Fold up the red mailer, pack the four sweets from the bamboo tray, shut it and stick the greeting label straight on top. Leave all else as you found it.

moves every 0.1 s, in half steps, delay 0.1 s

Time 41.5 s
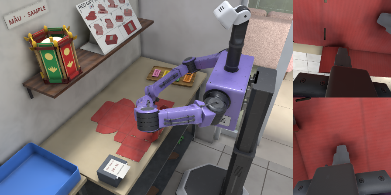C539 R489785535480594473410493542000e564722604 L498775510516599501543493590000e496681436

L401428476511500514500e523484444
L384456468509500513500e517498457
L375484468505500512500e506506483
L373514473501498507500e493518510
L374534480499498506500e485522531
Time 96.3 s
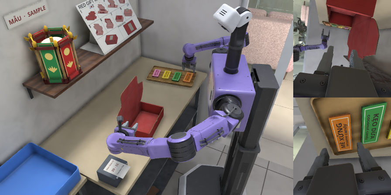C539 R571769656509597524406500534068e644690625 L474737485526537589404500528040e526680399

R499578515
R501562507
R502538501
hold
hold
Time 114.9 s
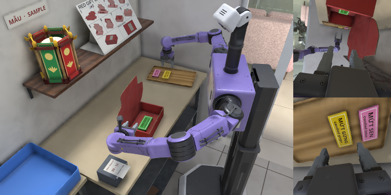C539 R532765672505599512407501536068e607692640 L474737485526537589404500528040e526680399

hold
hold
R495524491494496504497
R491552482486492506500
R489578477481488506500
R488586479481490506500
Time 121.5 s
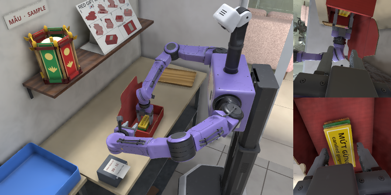C539 R489780533500600500407500537068e533693597 L474737485526537589404500528040e526680399

R503446504e505474513
R509416518e515456529
R518402540e527448549
R534422581501500498500e549454577
R549458618501498498500e570476599
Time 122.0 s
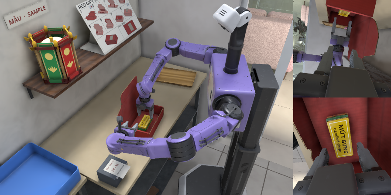C539 R490767536499600500407499537068e535686602 L474737485526537589404500528040e526680399

R560488641504498497500e588488608
R562500646504498497500e598502604
R557502648504498497500e607506595
R549502651504496497500e612510584
R535504655504496497500e611514570
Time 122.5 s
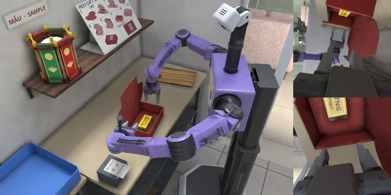C539 R501762564500600502407499536068e554683624 L474737485526537589404500528040e526680399

R523504658505496498500
R515506661506496496500
R512508662506496496500
R509508663506496496500
R509506663505496498500
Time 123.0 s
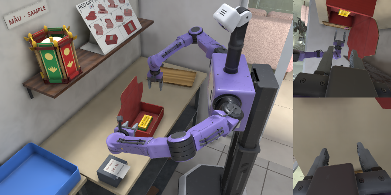C539 R507763599501600504406500533068e576686637 L474737485526537589404500528040e526680399

R509504663507496499500
R510506661507496499500
R510506661507496499500e531512509
R510506661505496498500e521510503
R509506663505496498500e507508504
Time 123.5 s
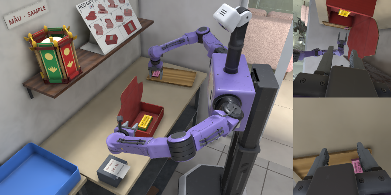C539 R508764634502600508405500530068e588688639 L474737485526537589404500528040e526680399

R509504663507496499500e496506500
R510504656507496499500e483504498
R508504647507496499500e474504498
R506504619505496498500e470502497
R503502589e474504494
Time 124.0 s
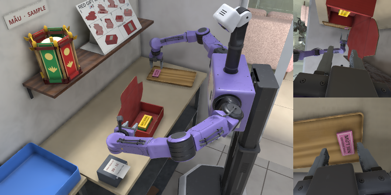C539 R510765668503599511404500527068e587689639 L474737485526537589404500528040e526680399

R502500550504498500500
R502500523
hold
hold
hold
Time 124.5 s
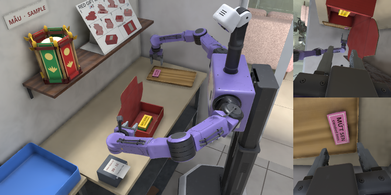C539 R511765680504599513403500526068e583690638 L474737485526537589404500528040e526680399

R497524492492500503494
R496552485484500505500
R497578479479502506500
R496588480479502506500
R498580486
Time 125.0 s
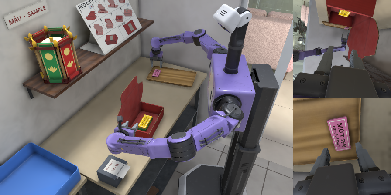C539 R511773678502600506403500526062e581692638 L474737485526537589404500528040e526680399

R499564493
R501538498
hold
R500504500
hold
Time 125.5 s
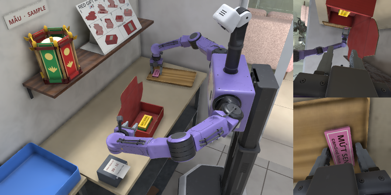C539 R510785676500600500404500526062e576696636 L474737485526537589404500528040e526680399

hold
R500500500500500500480
hold
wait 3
R500498500500500500492
R501484498
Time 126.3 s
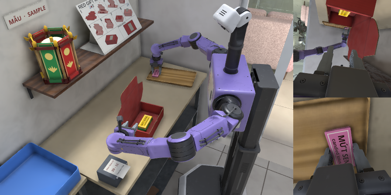C539 R510785676500600500404500526049e576696636 L474737485526537589404500528040e526680399

R501458498
R500440473
R497436429498502499500
R495448384
R493462354498504499500e548490510 Le501500498
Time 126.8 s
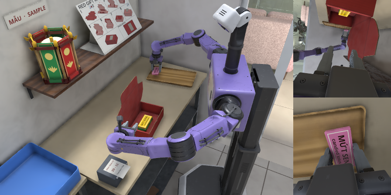C539 R510776669500600501404500527049e582692638 L474737485526537589404500528040e526680399

R493474341
R492478338498504499500
R493480336498504499500
R493480336498506499500
R492480334
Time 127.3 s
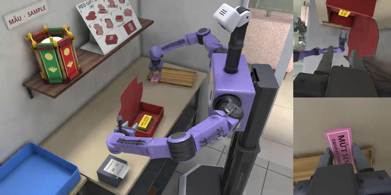C539 R508770635500600501405499530049e589690640 L474737485526537589404500528040e526680399

R493480336498504499500
R494480335498504499500e445494489
R493480336498504499500
R492480335498504499500
R492480335498504499500
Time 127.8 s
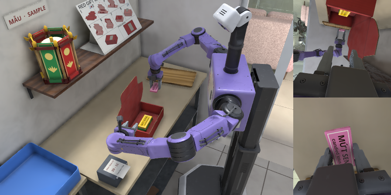C539 R506765599500600501406500533049e580688638 L474737485526537589404500528040e526680399

R486482337498504499500e397482452
R476486339498504499500e391482440
R462492341e384486423
R449498346500504500500e383488407
R442500349e389494394
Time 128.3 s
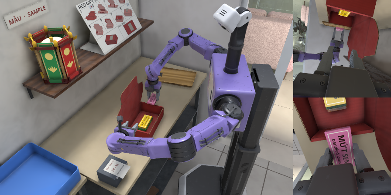C539 R501762564500600500407500536049e557683626 L474737485526537589404500528040e526681399

R440502355e403502390
R447502372497502501500e423504398
R459502397e444510415
R473500433
R485500466
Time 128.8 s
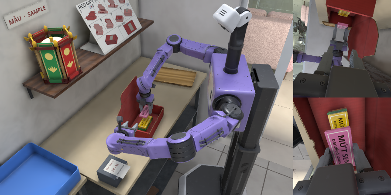C539 R490763536501600501407501538049e536683603 L474737485526537589404500528040e526680399

R495500488499500502500
hold
hold
hold
R500516500
R499534502
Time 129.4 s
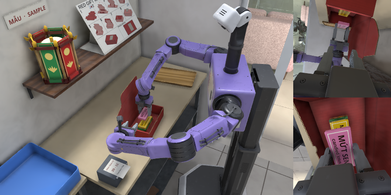C539 R489763533500600500407500538049e534684600 L474737485526537589404500528040e526680399

R499554502
R499562502
R500558500e496536494 Le500500500
R500544500
R502526501
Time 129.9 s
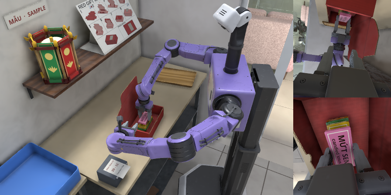C539 R489773533500600500407500538049e533689598 L474737485526537589404500528040e526680399

hold
R500502500
hold
hold
R500498500500500500517 L490482493504498497500
R500494500 L478462485506494496500
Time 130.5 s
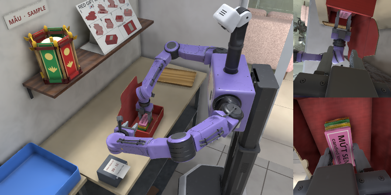C539 R489777533500600500407500538049e533691598 L474737485526537589404500528040e526680399

R500476500 L463438475510490494500
R503454504 L456426472512490495500
R509428518493498501500e521464539 L458428473512490495500
R518414536485496504500e544466575 L468444480509492495500
R528418561475496506500e569482605 L481466489
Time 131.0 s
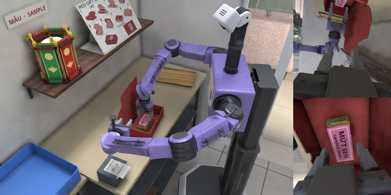C539 R489770534500600499407500537066e534687600 L466725480522530593403502522040e527679398

R536434576470494507500 L492484498503498499500
R535454573472494506500
R528468556477494506500
R515482532
hold
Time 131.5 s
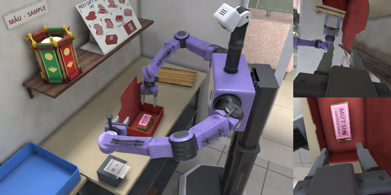C539 R496756548495598480406502533066e551685622 L464720479520527594402502520040e527678398

R501498503
L500500500
hold
hold
hold
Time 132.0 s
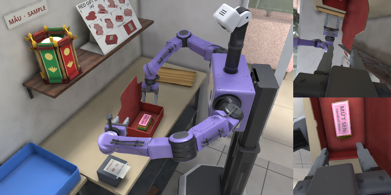C539 R496755549494597478405502533066e554685624 L464720479520527594402502520040e527678398

hold
L500498500
hold
hold
L502500501
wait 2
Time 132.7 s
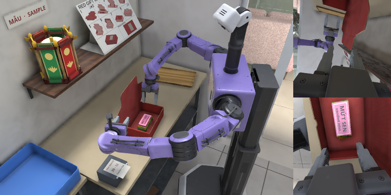C539 R496755549494597478405502533066e554685624 L464720479520527594402502520040e527678398

B499500495
B497500481
L501500503 B494500462
R503500504 L502498505 B492500448
R504500506 L503498508 B491500445
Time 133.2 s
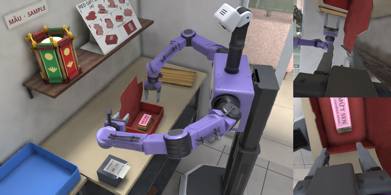C539 R501755557493597478408502539066e561685626 L464720488527527592404503527040e523678402

B492500452
B495500468
hold
R496500494 L495502491
hold
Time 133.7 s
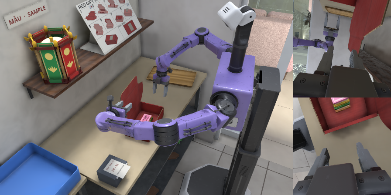C539 R512755570490597479414502550066e583685631 L466720507538527588408502539040e512678415

hold
hold
L503498504
hold
hold
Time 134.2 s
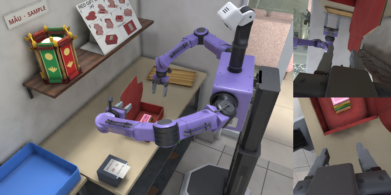C539 R512755569490597479413502550066e582685631 L466720506538527589408502538040e513678414

hold
hold
R491486518496500503500 L480496513
R479470539491498505500 L457492524501498498500
R461448566486496506500 L445490531503498499500
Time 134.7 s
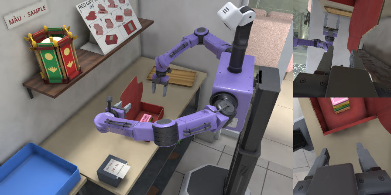C539 R511754570489597478413502550066e582685631 L464720506538527589408502538040e512678415

R448434584480496508500 L447492532
R434424584471494513500 L465494521
R427422571463492517500e513514506
R424434541453488524500e496530500 L497498501
R426448515449488526500e484536497
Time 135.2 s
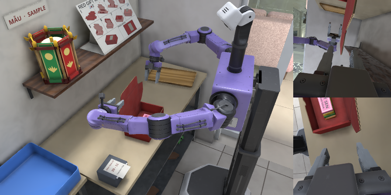C539 R498739586483589458411504545066e587685634 L456718511537526589407502538040e507680425

R436466498453490524500e484536492
R453476492464492518500e482528491
R472488493479496512500
hold
R497498496496500503500
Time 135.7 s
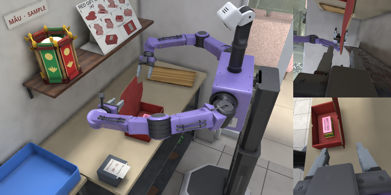C539 R487733586475571434407503538066e584691632 L456718511537526589407502538040e507680425

hold
hold
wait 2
R502500501 L498500499
hold
L498500499
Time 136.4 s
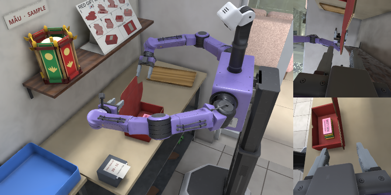C539 R487733586475570434407503538066e584692632 L456718511537526589407502538040e507680425

hold
hold
R496510489500500500470 L505504513501500498496
R490522480 L511508528
R486534469 L516512541
R483538467 L517514546
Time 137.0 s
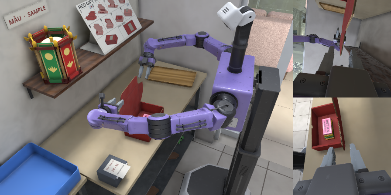C539 R486734585475570434407503538036e583692632 L456719513537526589407503538036e507680426

R485534468 L516514544
R486528473500500500500 L515510538
R493518483 L508506524500498500500
hold
hold
